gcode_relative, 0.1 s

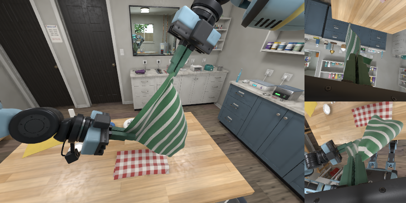R 439 -122 1344, -3 46 -89, -3 -89 -46, 3. L 403 10 1159, 15 -86 -49, 99 14 6, 3. Base. Head -10 30. Camera 158 -16 1417, 85 -15 -50, -17 -98 0

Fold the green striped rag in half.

T1 G91 G1 X-1.1 Y0.2 Z-5.0 A-1.6 B1.5 C-3.5 S4.2
T2 G91 G1 X0.1 Y7.4 Z0.5 A2.2 B0.2 C-0.2 S4.0
